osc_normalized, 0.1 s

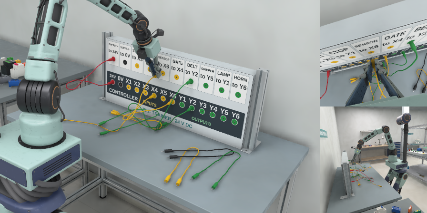R 632 -51 251, 51 -3 -86, -6 -100 0, 11. Base. Camera -715 -863 796, 79 46 -41, 52 -85 6

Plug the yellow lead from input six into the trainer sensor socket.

[0.011, 0.001, 0.003, 0.000, 0.000, 0.000, 1.00, 0.000, 0.000, 0.000]
